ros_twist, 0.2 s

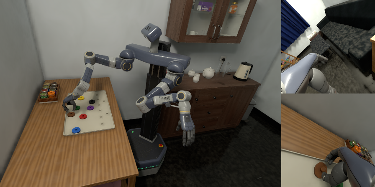R 544 -393 54, -1 0 -100, 47 -88 -1, 31, tips 15 24 124, 24 70 126, 6 70 125, -10 40 66, -21 39 60. L 421 415 146, 0 -1 -100, -77 -64 0, 96, tips 15 12 123, 21 -106 124, 4 -106 125, -13 -107 122, -28 -104 102. Base. Camera 1164 498 817, -77 -39 -50, -50 86 9

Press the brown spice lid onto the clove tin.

right_twist: {linear: {x: -0.007, y: 0.009, z: -0.046}, angular: {x: -0.03, y: -0.03, z: 0.00}}
right_gripper: {position: 0.024}
right_thumb: {thumb_x: -0.001, thumb_y: 0.015, thumb_z: 0.005}
right_index: {index_x: 0.000, index_y: -0.030, index_z: 0.000}
right_middle: {middle_x: 0.000, middle_y: -0.020, middle_z: 0.005}
right_ring: {ring_x: 0.000, ring_y: 0.000, ring_z: 0.000}
right_little: {little_x: 0.000, little_y: 0.000, little_z: 0.000}
left_twist: {linear: {x: 0.000, y: 0.000, z: 0.000}, angular: {x: 0.00, y: 0.00, z: 0.00}}
left_gripper: {position: 0.096}
left_thumb: {thumb_x: 0.000, thumb_y: 0.000, thumb_z: 0.000}
left_index: {index_x: 0.000, index_y: 0.000, index_z: 0.000}
left_middle: {middle_x: 0.000, middle_y: 0.000, middle_z: 0.000}
left_ring: {ring_x: 0.000, ring_y: 0.000, ring_z: 0.000}
left_little: {little_x: 0.000, little_y: 0.000, little_z: 0.000}
cmd_vel: {linear: {x: 0.000, y: 0.000}, angular: {z: 0.00}}
